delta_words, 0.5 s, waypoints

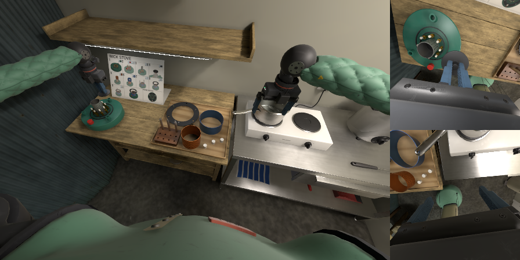R 305 431 424, 0 100 0, 100 0 -9, 110. L -520 524 672, 0 100 0, 97 0 -23, 15. Base. Camera 1556, 0 80 60, 100 0 0

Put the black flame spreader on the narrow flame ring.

R right 0 L left 97 down 38 away 10 tipaway 0 close 14 B500500500
